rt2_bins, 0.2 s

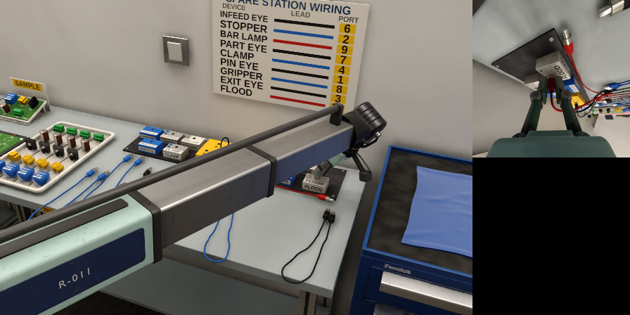R 956 -271 61, 24 44 -86, -90 44 -3, 13. Base. Camera -130 -475 753, 79 33 -52, 39 -92 1

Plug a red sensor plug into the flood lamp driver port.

0 128 128 128 128 128 128 179 128 128 128
